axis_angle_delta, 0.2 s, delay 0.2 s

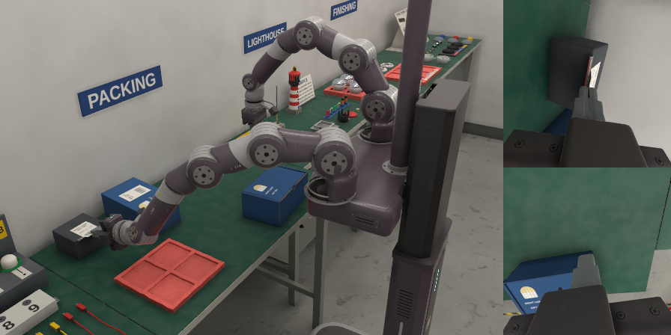R 509 -179 189, 1 0 -100, 4 -100 0, 0. L 704 425 87, 94 -3 -34, 34 -2 94, 0. Base. Camera -324 1160 911, 47 -74 -47, -85 -52 -3

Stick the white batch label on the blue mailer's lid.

right position: 0.0 0.0 0.0; rotation: 0.16 -0.99 -0.01 0.1
left position: 0.0 -0.1 0.1; rotation: 0.75 -0.47 0.47 0.1; gripper: 0.0
base: 0.0 0.0 0.0
